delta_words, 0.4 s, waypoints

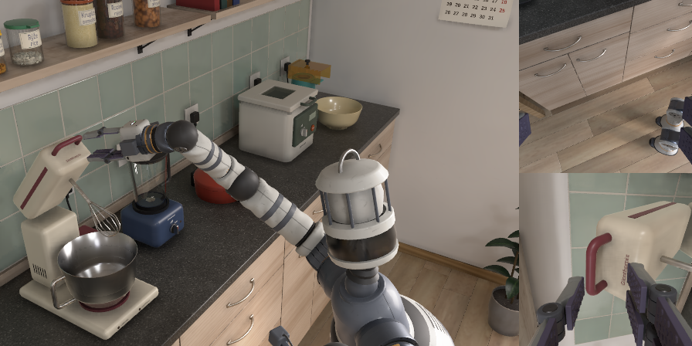R -369 564 1161, -92 25 29, 24 97 -7, 38. L 26 773 648, -40 78 48, 79 3 61, 120. Camera 1043, 1 48 88, 100 -2 0

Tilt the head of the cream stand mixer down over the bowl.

R left 6 up 14 near 2 tipnear 2 cw 2 tipleft 3 close 3 L right 0 tipaway 0
